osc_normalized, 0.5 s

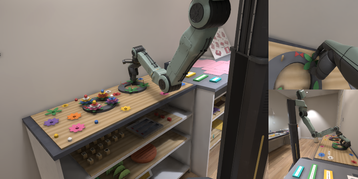R 412 -588 37, 0 0 -100, 29 -96 0, 2, tips 23 41 129, 25 69 131, 8 54 76, -13 51 67. Base. Camera 324 800 514, 6 -93 -37, -100 -4 -6

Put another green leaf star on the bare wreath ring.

[-0.001, -0.005, -0.058, 0.000, 0.000, 0.000, 1.00, -0.007, -0.030, 0.011, -0.005, 0.019, 0.010, 0.000, 0.000, 0.000, 0.000, 0.000, 0.000, 0.000, 0.000, 0.000]
